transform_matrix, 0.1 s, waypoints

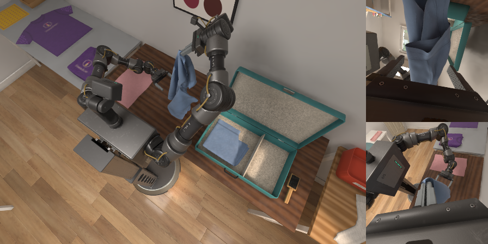R 491 -90 659, -36 65 -67, 87 49 0, 2. L 504 65 278, -18 -98 -4, 98 -18 0, 110. Base. Camera -15 -450 1261, 31 24 -92, 56 -83 -3
right matrix: -0.326 0.873 -0.362 0.491 0.581 0.487 0.652 -0.090 0.746 0.002 -0.666 0.659; gripper: 0.002
left matrix: 0.009 0.983 -0.183 0.504 0.036 -0.183 -0.982 0.065 -0.999 0.002 -0.037 0.278; gripper: 0.110
base: 0.000 0.000 0.000

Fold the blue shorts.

right matrix: -0.320 0.877 -0.358 0.492 0.580 0.480 0.658 -0.090 0.749 0.003 -0.663 0.659; gripper: 0.000
left matrix: 0.003 0.984 -0.178 0.502 0.038 -0.178 -0.983 0.053 -0.999 -0.004 -0.038 0.278
